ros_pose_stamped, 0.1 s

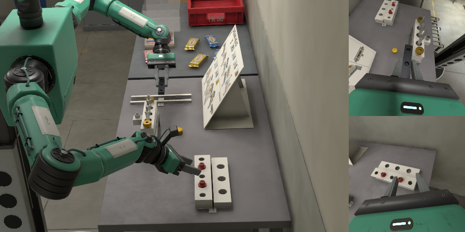R 537 -242 159, 72 35 -60, 43 -90 0, 50. L 424 318 162, -1 -76 -65, -100 1 0, 23. Base. Camera 558 -1699 1195, -4 86 -51, 100 2 -5
right_pose: {position: {x: 0.5367, y: -0.2423, z: 0.1589}, orientation: {x: -0.873, y: -0.197, z: -0.434, w: 0.101}}
right_gripper: {position: 0.0496}
left_pose: {position: {x: 0.4236, y: 0.3181, z: 0.1616}, orientation: {x: 0.640, y: -0.645, z: 0.294, w: 0.298}}
left_gripper: {position: 0.0234}
base: {forward: 0.0000, left: 0.0000, turn_left: 0.000}

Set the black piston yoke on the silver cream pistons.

right_pose: {position: {x: 0.5366, y: -0.2424, z: 0.1587}, orientation: {x: -0.873, y: -0.197, z: -0.434, w: 0.101}}
left_pose: {position: {x: 0.4166, y: 0.2705, z: 0.1835}, orientation: {x: 0.639, y: -0.644, z: 0.296, w: 0.300}}
left_gripper: {position: 0.0000}
base: {forward: -0.0001, left: 0.0000, turn_left: 0.000}
